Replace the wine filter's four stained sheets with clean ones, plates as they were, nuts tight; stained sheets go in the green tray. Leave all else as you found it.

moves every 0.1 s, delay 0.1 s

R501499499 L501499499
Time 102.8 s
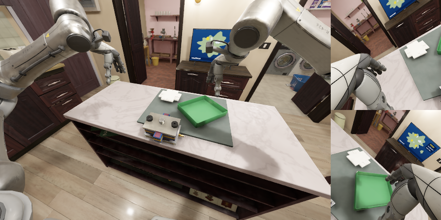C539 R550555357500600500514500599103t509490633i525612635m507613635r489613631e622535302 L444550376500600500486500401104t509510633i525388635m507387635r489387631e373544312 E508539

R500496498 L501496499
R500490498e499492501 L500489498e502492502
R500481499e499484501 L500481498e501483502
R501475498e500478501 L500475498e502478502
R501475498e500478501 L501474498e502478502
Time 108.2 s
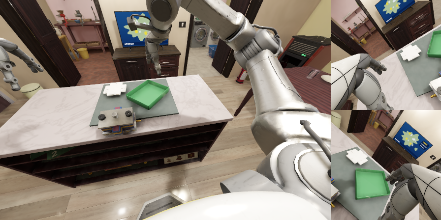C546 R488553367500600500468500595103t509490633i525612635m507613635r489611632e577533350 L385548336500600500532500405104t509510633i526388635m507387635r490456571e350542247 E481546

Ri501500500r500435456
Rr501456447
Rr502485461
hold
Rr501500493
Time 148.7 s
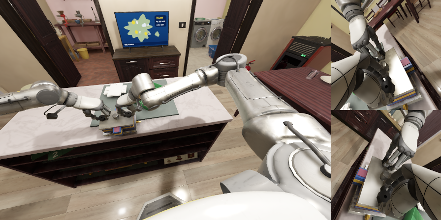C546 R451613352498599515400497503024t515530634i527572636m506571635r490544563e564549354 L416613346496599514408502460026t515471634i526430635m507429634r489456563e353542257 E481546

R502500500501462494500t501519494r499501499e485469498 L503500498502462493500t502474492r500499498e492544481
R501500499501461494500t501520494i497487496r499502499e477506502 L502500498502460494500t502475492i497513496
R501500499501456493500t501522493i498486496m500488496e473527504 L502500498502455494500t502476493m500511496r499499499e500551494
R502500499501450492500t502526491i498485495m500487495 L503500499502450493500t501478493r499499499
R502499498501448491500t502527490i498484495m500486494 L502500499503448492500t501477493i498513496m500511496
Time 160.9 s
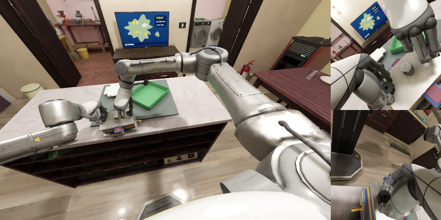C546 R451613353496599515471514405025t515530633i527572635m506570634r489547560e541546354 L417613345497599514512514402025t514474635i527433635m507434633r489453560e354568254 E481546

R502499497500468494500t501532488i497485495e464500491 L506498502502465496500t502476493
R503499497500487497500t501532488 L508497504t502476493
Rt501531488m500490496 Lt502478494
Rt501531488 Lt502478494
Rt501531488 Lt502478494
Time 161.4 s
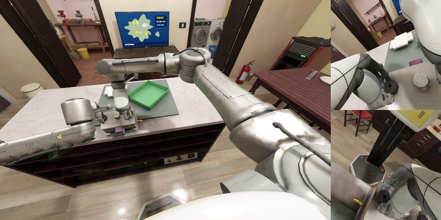C546 R452613353497599515519515403025t515529634i526572635m507570634r489547560e528545351 L416613345497599514557513419022t515472634i526431635m507437632r489453560e361574265 E481546

Rt500523493i498490497m500493497 L507497502t501485496i499506498
R501499497500499501500t500507498i499497499m500498499 L506497501501497500500t500496499i500502500
R501500498500498501500t500499500i500501500m500501500 L504498500501496500500t500501500i499500500
R501500498500500501500 L505498500501499500500t500501500i499500500m500499500
R501499498500503501500i500501500m500501500 L506498501500502500500t500501500i500499500m500498500
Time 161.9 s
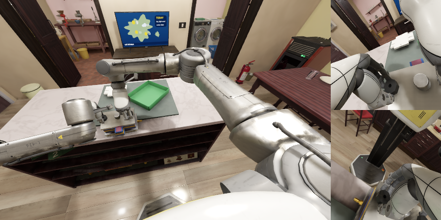C546 R452613353497599515520515403028t515527634i526573635m507571634r489547560e528546351 L416613345496599515559514420023t515472634i526430635m507437632r489453560e361574265 E481546

R502499498500505501500t500500499i500501500 L508497502500504500500t500502500
R504499499500506501500t500498500i500503500m500503500 L510497502500505500500t499504500i500497500m500496501
R506498500499510502500t499493500i500507500m500507500r500499503 L512497500500509501500t499508500i500493500m500490502r500502503
R507498501499517503500m500507500r500497507 L513496498500517502500t498510500i500492500m500488502r500501505
R506499500499531505500t499497501m500505501r500497507e529500506 L508497498499531505500t499506500i500494500m500490502r500501506e484481477
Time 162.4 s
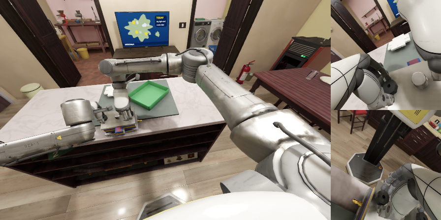C546 R452613352496599515510515402036t514523634i526577635m507575634r489546561e532546352 L418613345497599515551514415032t514476634i526426635m507431633r489454561e361574265 E481546

R502499499499543507500i499501501r500499506e541499506 L502499498499543507500t500500499m501493501r500501506
R500499499498549508500t500501500r500500504 L500499498499548507500t500497500r500501505
R501499499498549508500i499500500m500501500e545492502 L499498498498549506500m500499500r500502504
R502499500498549508500 L500498499498549506500
R502499500498547509500r500500501 L500498500498548506500
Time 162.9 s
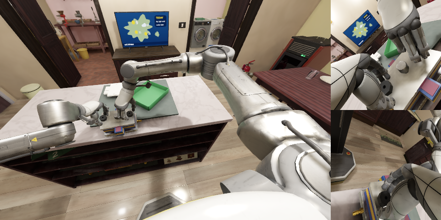C546 R452613353498599516439511421043t514521634i525580636m507580635r489544570e551543354 L419613344495599514479513403044t514479634i526420635m507419635r489456570e352560251 E481546

R502499499498544508500e528494498 L500498500499544506500
R502499498498540508500e523512499 L500497500499540505500e508451516
R501500497499538507500 L499498500498538505500
R501500498499538507500 L499497501498538506500e511483524
R500500499500539507500 L502498500498539506500
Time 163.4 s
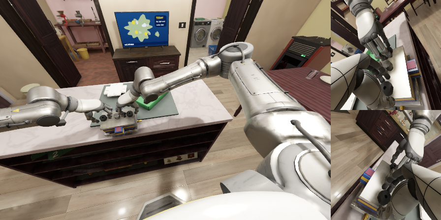C546 R453613353498599514401500487043t514521634i525580635m507580635r489544571e565544354 L419613345496599515416505446043t514479634i526420635m507419635r489457571e353538254 E481546

R500500499500542507500 L503498499498542506500
R500499499499547508500 L502498498497547507500
R500499500499550508500 L502498498497550507500
R500499500500550508500 L502499499497550508500e525509543
R500499499500550507500 L502499499497550508500
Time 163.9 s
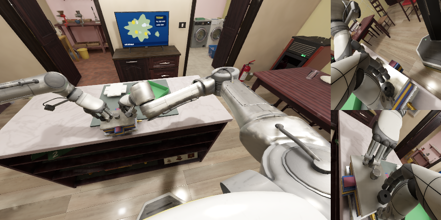C546 R453613352496599513422489561043t514521634i525580635m507580635r489544571e561565353 L419612345496599516403493522043t514479634i526420635m507420635r489457571e359543269 E481546

R501499498499549507500t500501500i500499500m500499500e451524493 L502498499497549508500t500499500i499501500m500501500e530502541
R500499498500536505500t501504500i500496500m500496500 L501498499497536507500t501495500i499505500m500504500
R500499498501520502500t501507500i500493500m500492500 L501498499498520505500t501492500i500508500m500508500
R501499499501507499500t502510500i500490500m500490500 L501499498499506502500t502490500i500507500m500510500
R501499499501499499500t500503500i500499500m500499500 L502499498500499500500t500501500i500505500m500505500
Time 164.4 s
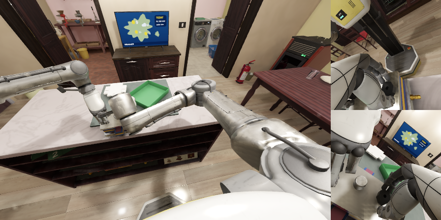C546 R452613352495599515481485597035t514524634i525576635m507576635r489544571e543576350 L419612344497599515441486579036t514476634i525425636m507424635r489457571e370543284 E481546

R501499499500495499500t501513496i499494498m499495497r500500498 L502499498500496500500t500496499i500501500m500501500
R502499498500494499500t503528490i498486496m499487494r500500497 L502499498500494500500t502481495i499507498m500506497r500500499
R501499499501480497500t504539482i498479493m499481491r500500497 L501499499500479497500t504464488i498515495m499514494r500500497
R501499499502461494500t504537483i498478492m499482492r500500497e538478507 L501499498501461494500t506453479i497521492m499519491r500500497e482500476
R501499499502450492500t504539483i497476492m499480492r500500497 L501499497502450492500t506455480r500500497
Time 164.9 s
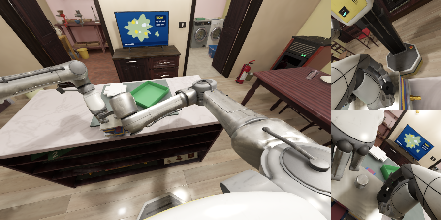C546 R452613352496599515468485593024t516532633i526574635m507572634r489544569e546574350 L419612344496599515430487570027t515474634i525430635m507431634r489457570e368544281 E481546

R501499498502447492500t504539482r500500497 L501499497502447492500t505455480i497521492r500500497e475495461
R501499498501446493500t504539482m500481493r500500497 L501499497502447492500t505458482i497519493m500517492r500500497
R501499498501447493500t504537483i497477492m500482492r500501497e525460502 L501500497503447492500t504462485i498517494m500515494r500499497
R501499497501452494500t503535485i497478493m500483493r500501497 L500500497503451492500t503466488i498515495m500513495r500499497
R501499497500458494500t503534486i498479493m499483493 L500500496503458492500t503470490i498513496m499511496r500499497
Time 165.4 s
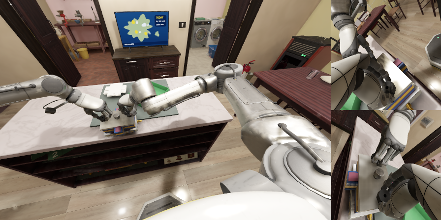C546 R452612353498599516404493528024t516532633i525574635m507571635r489544564e565557353 L419612345494599515401497485026t515472634i526431635m507431634r489456565e356539262 E481546

R501500497500461494500t502533486m499484493r500501498e488449500 L501500496502462493500t502473491i498512496m499510496r500499497
R502500497500462494500t502532487i498480494m499484494 L502500495502462493500t502475492e491523482
R502500497501462494500t502531488i497481494m500485494r499501499e476477500 L503500495502461493500t501477493r500499499
R501500497501460494500t502530488r499501499e477516503 L503501496502459493500t502475492i497514496m500512495r500498499
R502499497501454493500t502530488m500486494 L504500497503454493500t502473491i497516495m500514494
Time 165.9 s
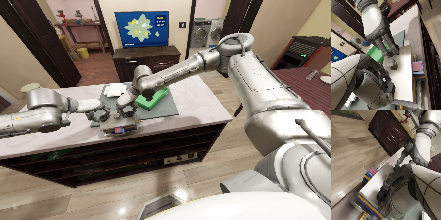C546 R452613353497599516409504458024t516532633i526573635m506571635r489546561e560536353 L419613345496599514436508423026t515471634i526429635m506429635r489455561e352545250 E481546

R503500497500449492500t502530489i497482495 L504500498503449492500t502471490i497517494m500515494
R502500496501447491500t502530489m499486495 L503500498503447492500t502469489i498518494
R503500496502446491500t502530489m499487495 L503500498503446492500t502469489m500515494e519535536
R503500497502447491500t502530489i498484495 L503500498502446492500t502469489
R503500498502455491500t501530489i499485495m500490496 L504499499502454494500t502469489
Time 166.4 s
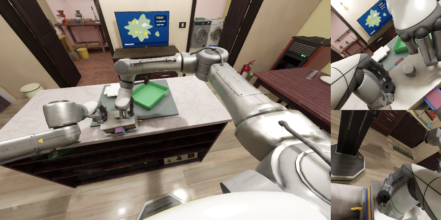C546 R452613353495599515478514403024t515530634i525572635m506570634r488546560e542546353 L419612344497599515521515404026t515471634i527429635m506430634r489453560e355566257 E481546

R503499498501475494500t501529489i499486495 L504499499501474497500t502470489
Rt501528490i498487496m500491497 Lt501470490
R503499498501499499500t501528490m500492497 Lt501471490i497517494m501514494
Rt501530489 Lt501471491i497516495m501514495
Rt500519495i499492498m500495498 L504499498t500482495i498510497m500508497
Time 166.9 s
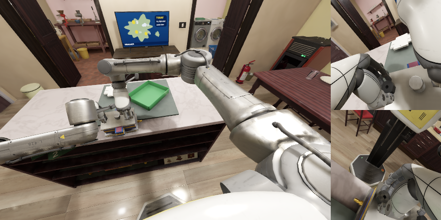C546 R452613352496599515520515403025t515529634i525571635m506569634r488546560e530547351 L419612344497599516560514421026t515471634i527430635m506430634r489453560e362573268 E481546

R504499498500499500500t500503500i500499500m500499500 L504499498500499500500t500497499i499502499m499502499
Rt500499500i501500500m500501500e497497499 L505499497t500501500i499500500m499500500
R504499499501502500500i500501500 L504498498500501501500i500501500
R503499499501505500500t500501499i500502500m500502500 L504498498499504501500t500501500i500501500m500501500e498495499
R503499499500507500500i500502500 L503499498499506501500t500502500i500501500m500501499e496494496
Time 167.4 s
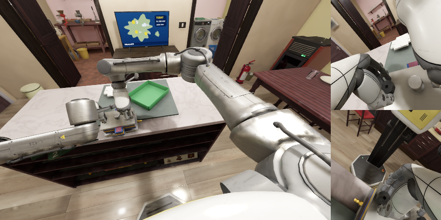C546 R453612352495599515521515403029t514525634i526572635m506570634r488546560e530545351 L419612344496599516560515421030t515472634i527426636m506426636r489453560e362573268 E481546

R503499500499514502500t500498499i500504500m500505500 L502499498499513502500t499504500i500498500m500499499
R502499500499531504500t499495499i500508500m500510500r500498504 L502500499499530504500t499507500i499493499m500494499r500502504
R502499500499545507500t499495500i500506500m500509501r501497507 L502500499498545506500i499492499m501493499r500501505e477476462
R502499499498551508500t500498501m500505501r501498508 L501499498498551507500i499495500r500501506
R502499500498553508500r500499506e549493503 L500498498499553507500t500501500i499500500m501499500r500501506
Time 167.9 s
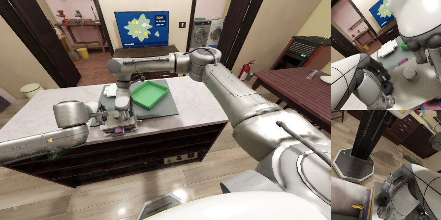C546 R452612352496599515480514403042t514521633i526580635m506579635r489544564e540545353 L420613344496599514523515404043t514478634i526420635m506420635r489455563e356566259 E481546

R502500501498553509500r500500504 L500498499499552507500m500501501r500501505
R502499501498550509500 L499498500499550507500i500501500r500501504
R502499500498545508500 L500498500498545506500t500499500r500501502
R501498498498540508500r500500501e523506498 L500497500498540505500
R501499497499538508500 L500497500499538504500e510459518
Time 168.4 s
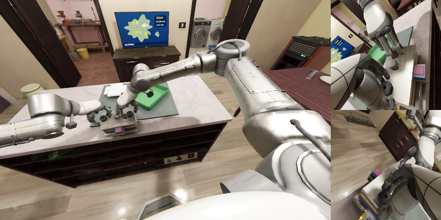C546 R453613353498599515410505457043t514521634i526580635m506581635r489543571e560540354 L419613344495599515437508423044t514479634i526420635m506419635r489456571e351547251 E481546

R501500497499537507500e514539500 L500497501499537505500e511476522
R500498498499537507500 L501496501499537506500e509501524
R500500499499542508500 L502499499497542506500e510517528
R500499500499548508500 L502498499497548507500
R500499499499552509500 L502498499497551507500
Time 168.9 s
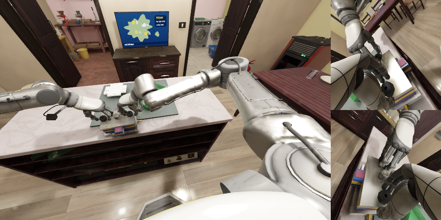C546 R453612352497599514403493525043t514521634i526580635m506581635r489543571e566556353 L419612344495599516402498482044t514479634i526420635m506419635r489456571e355539260 E481546

R500498498499553509500 L502499499497552508500e525509544
R500498499499552508500 L502499499497552509500
R500499499499551508500t500502500m501499500e449524493 L502498499497551509500i500501500m501501500
R500498498500538506500t501505500i500496500m501495500 L502498499497537506500t501496500i500504500m501505500
R500498498501520502500t501508500i500493500m500492500 L501498499498519504500t501493500i500508500m500508500
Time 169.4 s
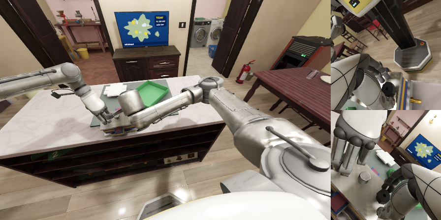C546 R453613352496599514464486592042t514521634i526580635m507581635r489543571e548574351 L419612344497599516428486568043t514479634i526420635m507420635r489456571e367543280 E481546

Ri500490500m500490500 Lt502490500i500510500m500510500
R500498498501499500500t501504500i500496500m500495500 L502498499500499501500t500502500i500505500m500505500
R501499498501496500500t500504499m500498499 L502499498500496500500t500500499
R501499498500494499500t502522494i498490497m499491496r500500498 L502499498500494499500t501485497i499505499m499505498r500500499
R501499499501480497500t504536485i497481494m499483492r500500497 L501499499501482497500t503467490i498514495m499513494r500500497
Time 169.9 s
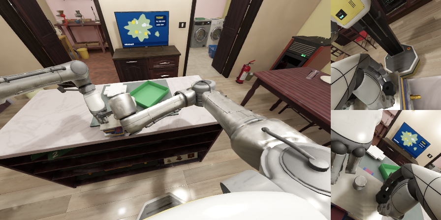C546 R453612352496599515478484596029t515528634i526575636m507573636r489543571e544576350 L419612344496599515438486577032t514477634i526429635m507429635r489456571e369544283 E481546

R501499499502462494500t504535486m499482493r500500497e538480507 L501499499501467495500t506454481i497521492m499519490r500500497e485499480
R501498498502452493500t503531488i498482495m500485494r500500497 L501499497502459494500t505456481m499517492r500500497
R500498498501448493500t503533486i499479493m500484493r500500497e544471504 L501499497502455493500t506454480i497519493m499518492r500500497
R500498497501446493500t503534485i499476492m501483492r500500497 L500498499502454492500t505458482i496518493r500500497
R499499495501445493500t502532486i500473491r500501497 L500499501503454492500t504464486i494518494m500515494r500500497e482492466
